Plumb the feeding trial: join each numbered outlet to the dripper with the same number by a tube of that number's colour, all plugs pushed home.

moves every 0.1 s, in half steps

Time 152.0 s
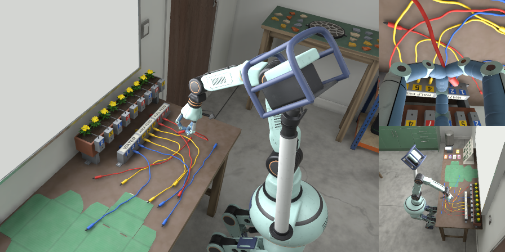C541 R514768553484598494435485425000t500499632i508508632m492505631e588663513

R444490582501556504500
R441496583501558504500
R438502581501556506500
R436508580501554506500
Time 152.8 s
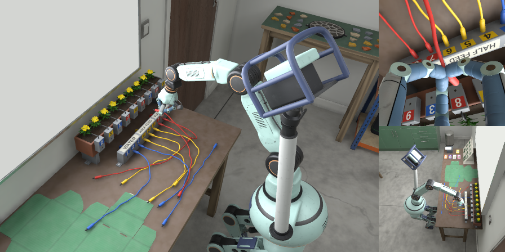C541 R485773588480598507404481481000t500499632i509508632m492505631e564680532

R441530546
R454528533
R469520519
R482510510
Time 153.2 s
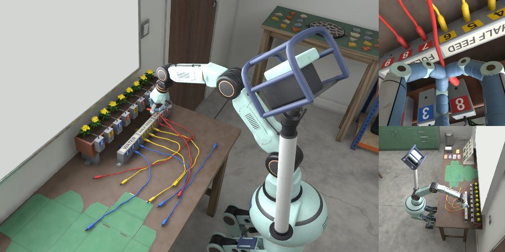C541 R476778594479597508404481481000t500499632i508508632m492505631e556691539

R491504504
hold
hold
hold
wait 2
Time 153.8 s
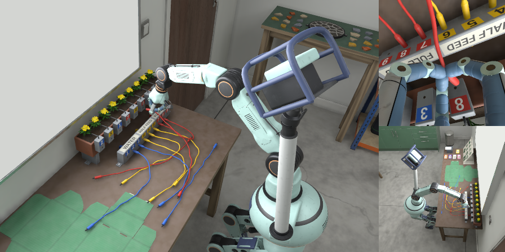C541 R475779594479597508404480481000t500499632i508508632m492505631e555692539

R498504502502506508500
R497506505505512515500
R499506504505512515500
R498504502505510511500
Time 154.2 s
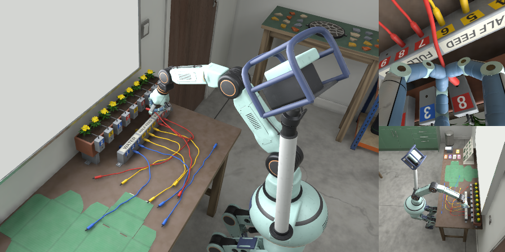C541 R475779595471595512405473487000t500499632i508508632m492505631e557689538

R495504505504506507500
R493502506
R493504506
R493504506
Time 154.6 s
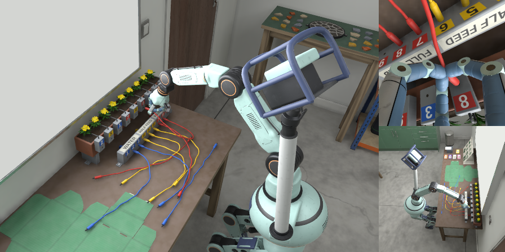C541 R473780597469594515405470489000t500499632i508508632m492505631e557689538

R493504504
R493502504
R493500504500500502500
R491496504501500504500
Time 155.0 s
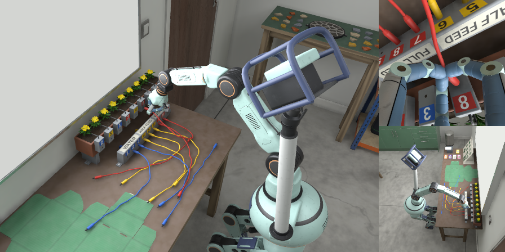C541 R472781597468594514405470489000t500499632i508508632m492504631e556690539

R489494505503500505500
R487496505503500505500
R485498505503500505500
R483498508
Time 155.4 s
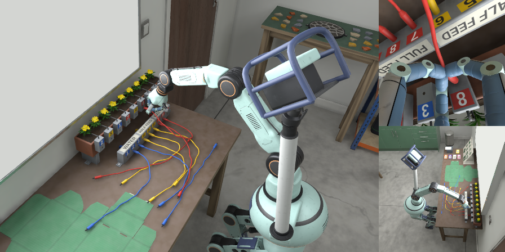C541 R471780598465592516406467488000t500498632i508507632m492504631e557690538

R481498508503500503500
R479498509503500503500
R483498508
hold
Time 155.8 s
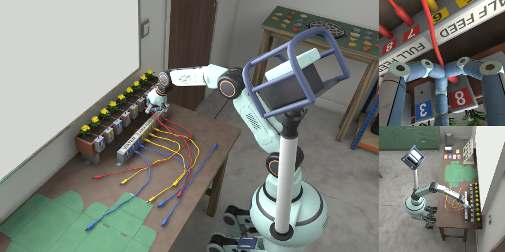C541 R470780598464592517407466488000t500497632i508506632m492503631e556690539

hold
R495498503t500521479i473483469m526487470
R504500499500500500500t500507491i485490485m514493486
R505500497t500488500i503500497m496503498
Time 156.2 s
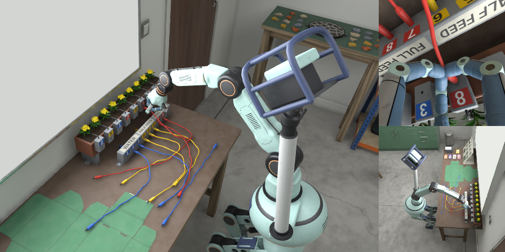C541 R470780598464592517407465488000t500496632i509506632m492503631e557689538

Rt500481502i510504500m489508501
R505498497t500481502i510506501m488509502
R509494496t500487501i510505502m491506503
R514486491t500497499i504502501
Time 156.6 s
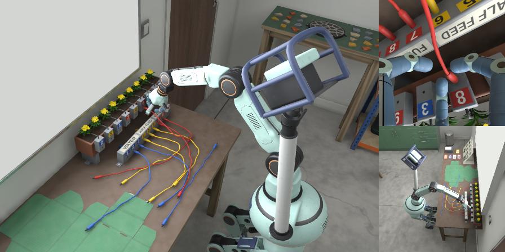C541 R471779597464592517407466488029t500476633i519511632m482511632e558688538

R520476481500496500500t500501499i500500501m499500500
R531468464500486498500i499499500
R538462449499476496500
R542462429501462494500
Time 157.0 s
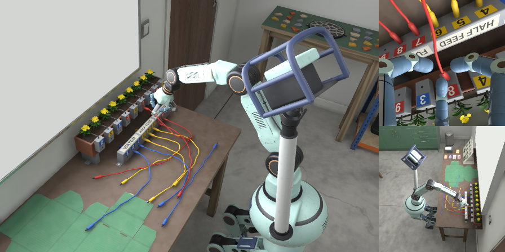C541 R479772588463592512409467475027t500478632i519511633m481510632e564680533

R540468413500452490500
R534476406500444490500
R531482401502438489500
R526488398504438489500
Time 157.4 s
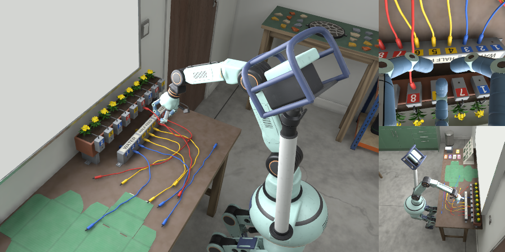C541 R486767567468595499425474439027t500478632i519511633m481510632e572672524

R524494398504438491500
R524498396504438491500
R522500397506438490500
R520504395507438492500
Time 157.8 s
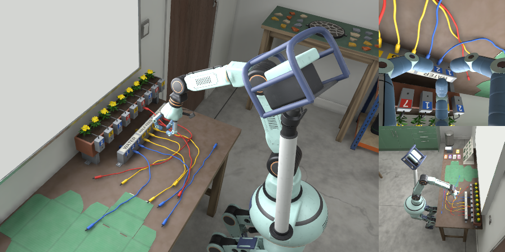C541 R492766544476597491460482410027t500478632i519511633m481510632e577667516

R518510398507438494500
R518514398507438496500
R516518398507440496500
R516524398509438496500
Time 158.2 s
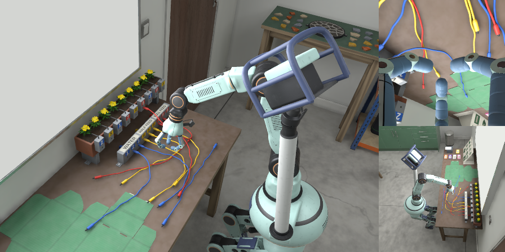C541 R496770521484598489505489401027t500478632i519511633m481510632e580665511

R513530401510440498500
R511536401508440500500
R511544403507440503500
R509558410507446503500
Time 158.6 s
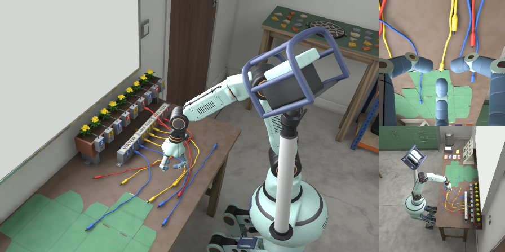C541 R499779499489599490549497413027t500478632i519511633m481510632e578665507

R506568415507454503500
R502576428504466501500
R499578441502478502500
R497570460500490502500
